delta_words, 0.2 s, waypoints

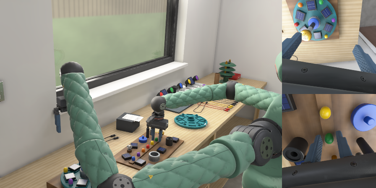R 116 772 1540, -1 100 0, -91 -1 41, 30. L -242 495 1075, 0 100 0, -81 0 -59, 110. Base. Camera 804, 1 31 95, 100 -4 0

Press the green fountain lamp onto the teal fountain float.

R right 0 close 30 L right 0 tipaway 0 B500500500
